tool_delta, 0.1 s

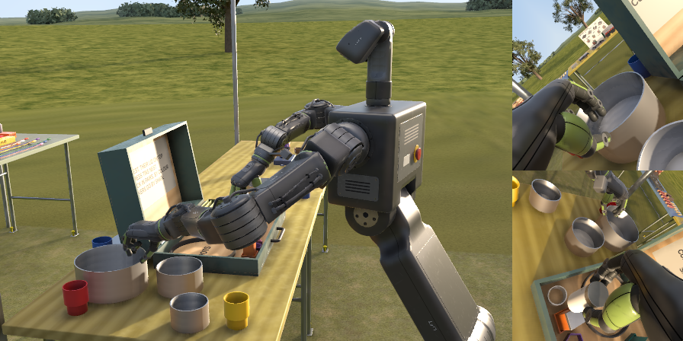R -36 484 1478, 0 100 0, -88 0 -48, 33, tips 15 22 124, 23 69 125, 6 69 125, -10 42 58, -22 41 52. L -327 550 1295, -39 90 20, 80 44 -40, 23, tips 15 -28 125, 23 -66 125, 6 -66 125, -10 -41 65, -21 -39 59. Base. Camera 668, 0 24 97, 100 2 0

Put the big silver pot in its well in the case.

R517518541500500493484t501512498i500494499m500496499r500500501l501500501 L500501500500500500501t500500500i500500501m500500500r500500500l500499499 B500500500
